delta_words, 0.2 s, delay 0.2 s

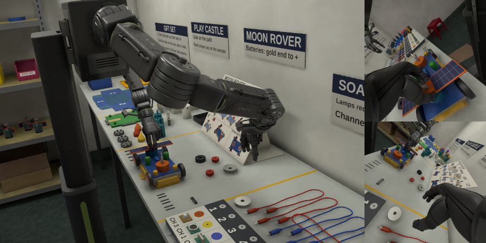R 163 469 940, 0 100 0, -21 0 98, 54, tips 13 6 105, 20 72 105, 5 72 105, -8 33 56, -18 32 50. L -179 562 1260, 0 100 0, -40 0 92, 26, tips 13 -19 105, 20 -57 106, 5 -57 105, -9 -36 47, -18 -35 43. Base. Camera 1451, -3 35 94, 100 9 0

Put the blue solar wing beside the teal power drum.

R right 0 open 1t500500500i500500500m500500500r500500500l500500500 L right 0 open 11t500507500i500492500m500493500r500501501l500500500 B500500500
